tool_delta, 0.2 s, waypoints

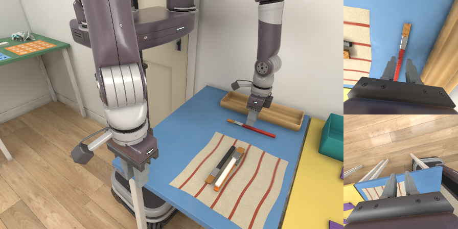R -77 369 288, 0 100 1, -79 -1 61, 24. L 310 476 636, 0 100 1, 55 -1 84, 29. Base. Camera 518, 0 58 82, 100 0 0

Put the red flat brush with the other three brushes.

R500500500500500500500 L499498523501500501500 B500500500
